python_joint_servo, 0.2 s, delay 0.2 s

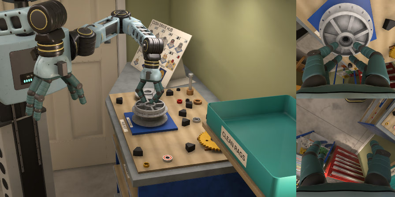R joints 132 17 -125 50 -48 102 114, 560 -191 372, 0 0 -100, 0 100 0, 112, tips 19 -66 131, 19 66 131, -19 66 131, -19 -66 131. L joints 74 113 -79 134 -79 74 49, 309 375 124, 9 -19 -98, 87 48 -1, 34, tips 19 25 131, 19 -25 131, -19 -16 129, -19 16 129. Torso joints 719. Base. Camera 1347 -639 785, -65 64 -41, 70 72 0
right.servo_j([2.297, 0.297, -2.189, 0.865, -0.830, 1.775, 1.995])
right.gripper.move(0.112)
right.move_thumb(0.019, -0.066, 0.131)
right.move_index(0.019, 0.066, 0.131)
right.move_middle(-0.019, 0.066, 0.131)
right.move_ring(-0.019, -0.066, 0.131)
left.servo_j([1.290, 1.965, -1.371, 2.331, -1.386, 1.299, 0.853])
left.gripper.move(0.034)
left.move_thumb(0.019, 0.025, 0.131)
left.move_index(0.019, -0.025, 0.131)
left.move_middle(-0.019, -0.016, 0.129)
left.move_ring(-0.019, 0.016, 0.129)
torso.move(0.719)
base.move(0.000, 0.000, 0.000)

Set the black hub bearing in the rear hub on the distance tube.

right.servo_j([2.296, 0.297, -2.189, 0.864, -0.830, 1.775, 1.995])
left.servo_j([1.297, 1.978, -1.363, 2.342, -1.382, 1.297, 0.851])
left.gripper.move(0.044)
left.move_thumb(0.019, 0.031, 0.131)
left.move_index(0.019, -0.030, 0.131)
left.move_middle(-0.019, -0.029, 0.131)
left.move_ring(-0.019, 0.029, 0.131)
